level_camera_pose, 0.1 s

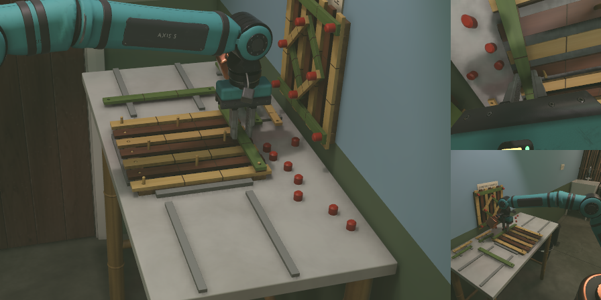R 67 815 1423, 0 100 0, -96 0 -28, 23. Camera 853, 2 52 85, 100 -4 0
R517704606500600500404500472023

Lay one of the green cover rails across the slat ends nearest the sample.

R517705606500600500404500472000
